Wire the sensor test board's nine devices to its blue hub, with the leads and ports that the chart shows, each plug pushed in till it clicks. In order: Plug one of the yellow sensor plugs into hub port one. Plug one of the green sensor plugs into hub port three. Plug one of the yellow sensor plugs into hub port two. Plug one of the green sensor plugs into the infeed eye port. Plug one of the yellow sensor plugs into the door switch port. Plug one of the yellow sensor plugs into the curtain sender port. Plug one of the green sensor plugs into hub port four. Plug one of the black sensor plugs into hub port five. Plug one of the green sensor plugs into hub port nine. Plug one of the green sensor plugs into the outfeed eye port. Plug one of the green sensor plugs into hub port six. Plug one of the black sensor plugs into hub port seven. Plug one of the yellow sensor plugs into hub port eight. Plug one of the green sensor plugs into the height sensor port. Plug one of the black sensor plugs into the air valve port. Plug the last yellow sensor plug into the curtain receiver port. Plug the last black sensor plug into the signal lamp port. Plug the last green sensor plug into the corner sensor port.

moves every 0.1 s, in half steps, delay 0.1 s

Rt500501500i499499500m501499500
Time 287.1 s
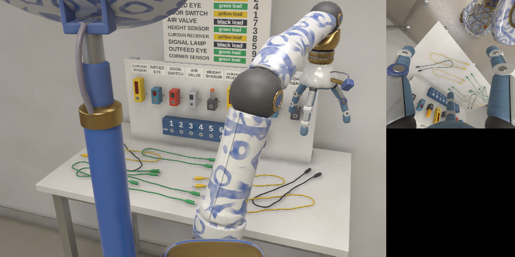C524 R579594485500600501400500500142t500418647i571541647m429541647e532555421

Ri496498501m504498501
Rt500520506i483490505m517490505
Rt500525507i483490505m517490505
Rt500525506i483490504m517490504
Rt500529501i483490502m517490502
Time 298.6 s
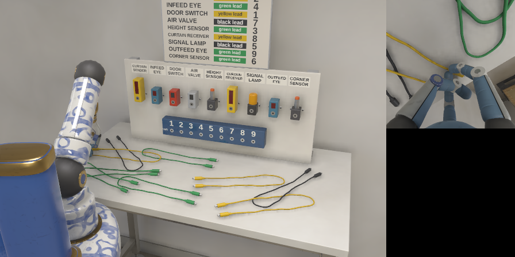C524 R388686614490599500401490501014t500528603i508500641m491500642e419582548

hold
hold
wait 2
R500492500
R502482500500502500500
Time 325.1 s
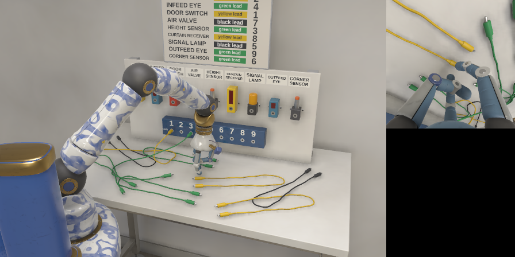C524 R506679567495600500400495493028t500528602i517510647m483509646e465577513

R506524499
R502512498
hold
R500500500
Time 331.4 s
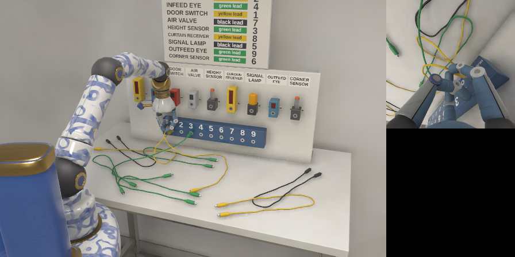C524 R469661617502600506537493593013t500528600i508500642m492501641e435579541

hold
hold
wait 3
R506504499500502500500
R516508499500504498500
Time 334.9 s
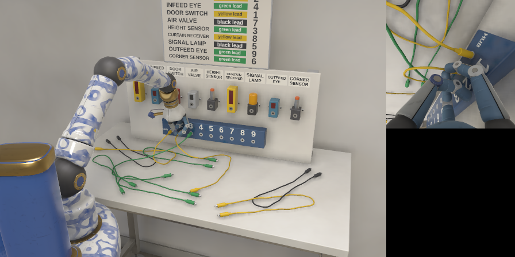C524 R482667622514595527542470586017t500528599i507492639m492494639e438577538

R494498487
R494498487
hold
hold
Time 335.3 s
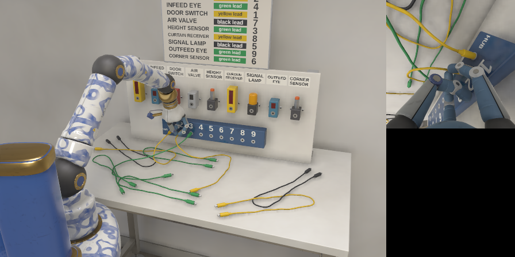C524 R481667620514595527542469585013t500528599i507498642m492500642e437575537

hold
Ri508505502m495503500
Ri507504500m493504500
Rm493504499
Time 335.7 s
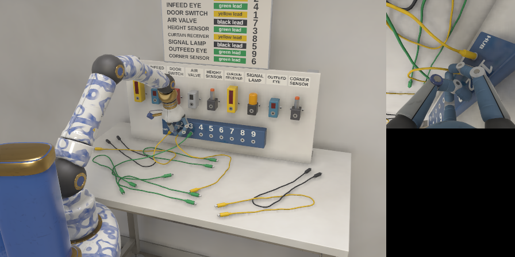C524 R481667620514595527542469585015t500528599i509500642m491502642e437575537

Ri509505501m492505501
Rt500500501i506506503m494505503
R500500500i503506504m498504504
Rt500500502
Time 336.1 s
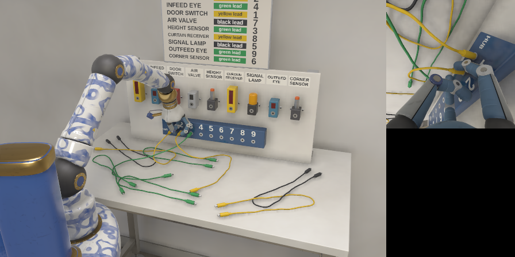C524 R481667620514595528542469585027t500528599i517505643m483506642e437575537

Rt500500502i499502502m501501503
Rt500500502
Ri499500500
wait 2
R499494496
R496488489
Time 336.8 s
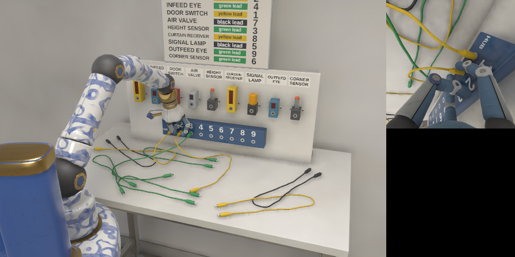C524 R481667620514595527542469585029t500528602i517509647m483509647e437575537

R493478474
R489472461
R485470450
R481472450
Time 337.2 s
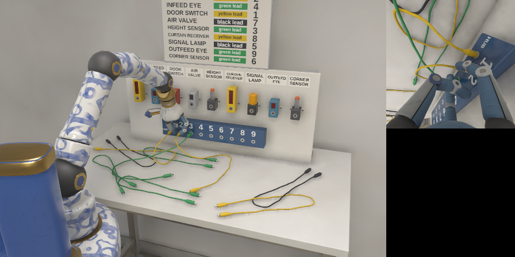C524 R479663615514595528542469585029t500528602i517509647m483509647e435571532

R484480456
R490488468
R495494483
hold
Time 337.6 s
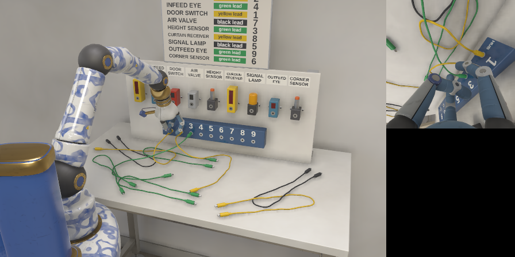C524 R476659607514595528542469585029t500528602i517509647m483509647e432564524

hold
R500502500
B500499500
B500493500
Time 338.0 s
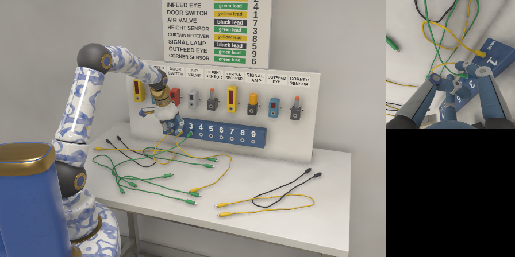C524 R476659606514595528542469585029t500528602i517509647m483509647e431564524

B500483500
B499476500
B499478500
B500487500
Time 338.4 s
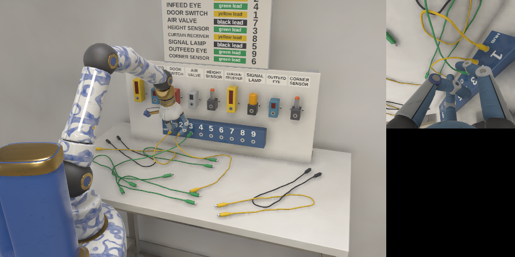C524 R482659605514595527542469585029t500528602i517509647m483509647e437564524

hold
hold
hold
hold
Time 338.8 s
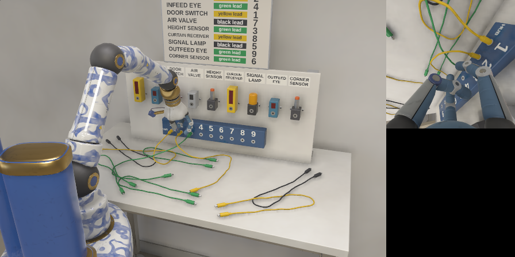C524 R485659606514595527542469585029t500528602i517509647m483509647e441564524

hold
hold
hold
R505502497500508500500
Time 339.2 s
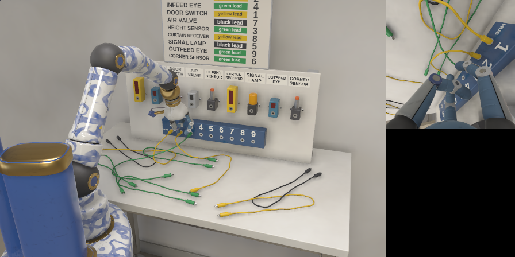C524 R485659605514595527542469585029t500528602i517509647m483509647e441564524

R509502494498518502500
R519504487495532503500
R530506481493546505500
R545508476493558505500
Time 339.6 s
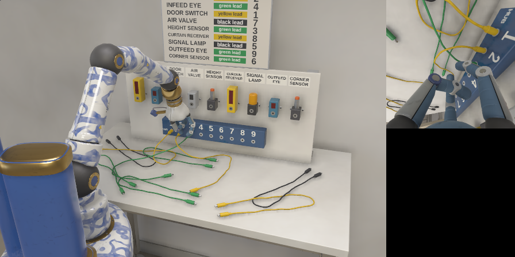C524 R488660603516596523556472578029t500528602i517509647m483509647e440565525

R556512472493568507500
R565518469492572509500
R567526470494572509500
R564534473496572509500
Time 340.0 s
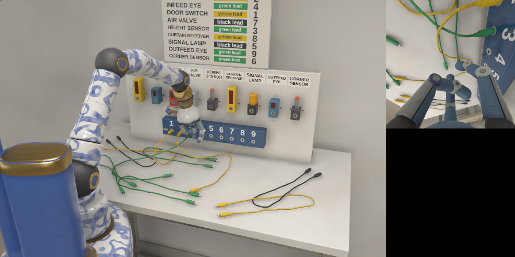C524 R500663597518598509588480543029t500528602i517509647m483509647e442569531

R559542477496572509500
R548546483498564510500
R535544488500554508500
R524532492501538504500
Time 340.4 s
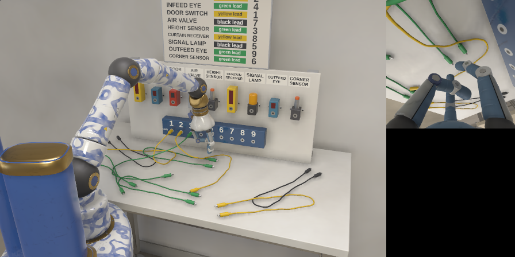C524 R511672592512599499599488497029t500528602i517509647m483509647e448578539

R513520496500524502500
R504510499500512500500
R502502498
R500500498
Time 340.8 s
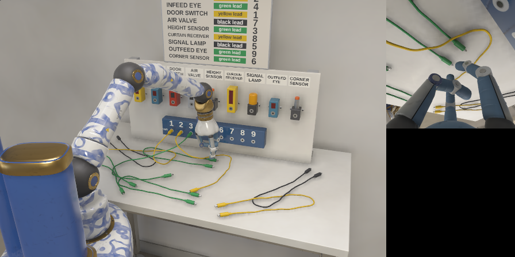C524 R514676591510599498598489481029t500528602i517509647m483509647e451583541

hold
hold
hold
hold
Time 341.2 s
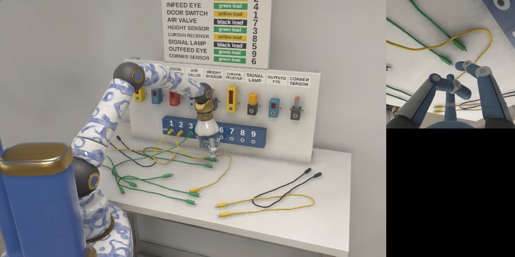C524 R514676591511599498598489481028t500528602i517509647m483509647e451583541

R489508502501508506500
R479520504504518511500
R471534505504524513500
R469540502503524515500
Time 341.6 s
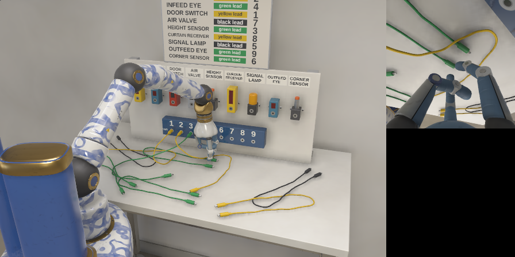C524 R511679592506600499596494473029t500528602i517509647m483509647e452583542

R479534502504516511500
R492524500
R498512500
R500504500
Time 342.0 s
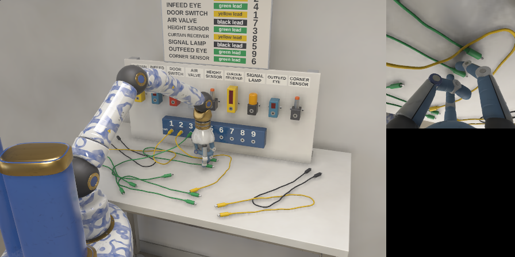C524 R507685592500600500593501464029t500528602i517509647m483509647e453585543

hold
hold
R500500500
R500502500
R500504500
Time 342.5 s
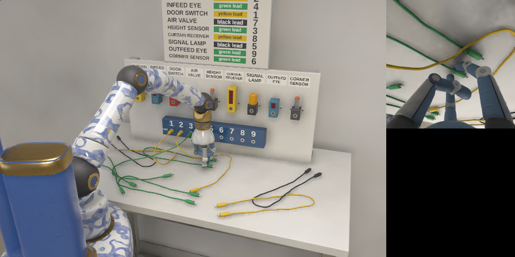C524 R507685592500600501593501464029t500528602i517509647m483509647e453586543

R500504500
R500504500
R500504500
R500504500
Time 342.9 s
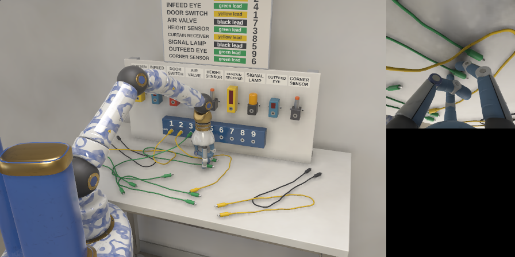C524 R507686592500600500593501464029t500528602i517509647m483509647e453586543

R500504500m501501499
R500500500
hold
Ri499501501m500501500
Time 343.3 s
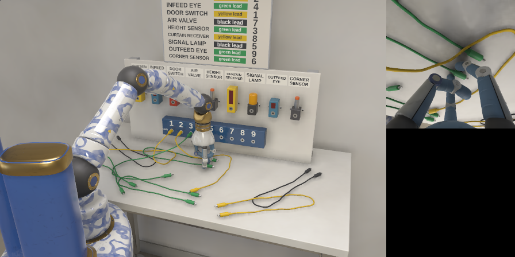C524 R507687592500600500593501464028t500528602i517509646m484510646e453586543

Rm500500501
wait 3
R500498500498500500500i501501500
Ri501501499
Ri501500499
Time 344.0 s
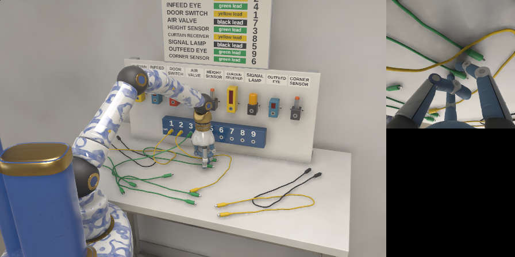C524 R507686592500600500593500464028t500528602i516510647m484510647e453586543

hold
Ri500499500
Ri493496501m508495500
Ri486492492m514491492
Ri485492492m515491492
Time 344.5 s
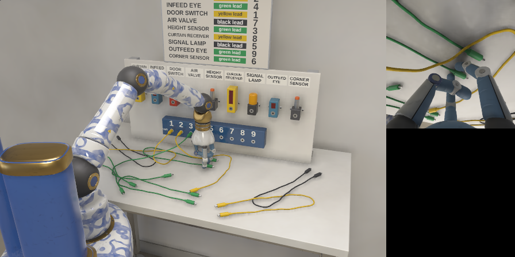C524 R507686592500600500593500464024t500528602i514508647m487508647e453586544

Ri486492491m514491491
Ri486493490m515494490
Ri485495490
Ri486497491m514499491
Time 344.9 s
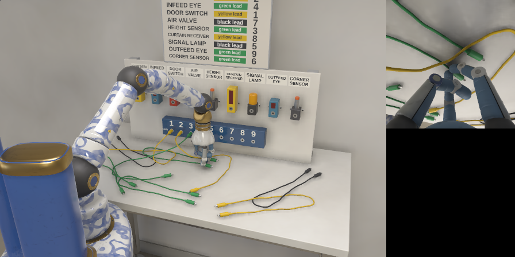C524 R507686592500600500593500464013t500528602i508501642m493499642e453586544

Rt500500498m513500492
Rt500500497
hold
hold
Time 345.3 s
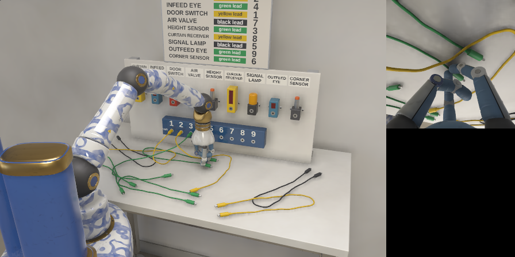C524 R507686592500600500593500464013t500528600i508501641m493498642e453586544

hold
R498490498
R498480498500498500500
R498460500500492500500
R496440501500486500500
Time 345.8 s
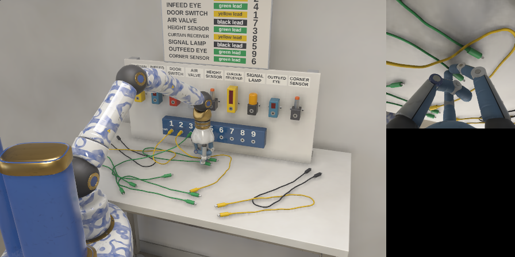C524 R507684592500600500593500464013t500528599i508501641m493498642e453585543

R487418502500472498500
R477406504500456498500
R464404509498442498500
R452406515498434498500
